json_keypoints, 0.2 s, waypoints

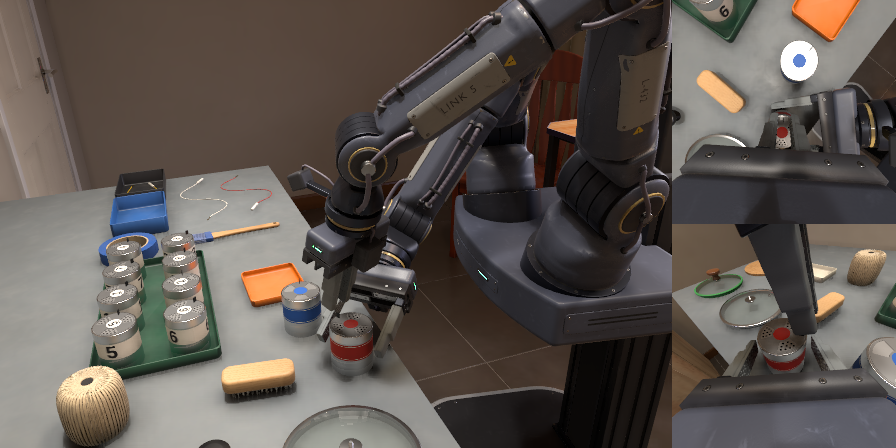R 443 252 839, 52 75 -42, 82 -57 -1, 77. L 459 234 900, 17 -20 -97, -76 -65 0, 17. Camera 517 848 1282, -9 -91 -41, -99 12 -5
{"right": {"points": [380.6, 162.3, 889.3, 402.9, 279.5, 839.2, 482.4, 224.1, 838.7]}, "left": {"points": [439.3, 258.1, 1016.4, 445.5, 222.3, 900.5, 473.3, 246.2, 900.4]}}

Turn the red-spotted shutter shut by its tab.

{"right": {"points": [382.9, 165.2, 884.5, 416.9, 274.0, 834.0, 472.7, 235.1, 833.5]}, "left": {"points": [438.5, 257.8, 1007.5, 444.6, 222.1, 891.6, 472.5, 246.0, 891.6]}}
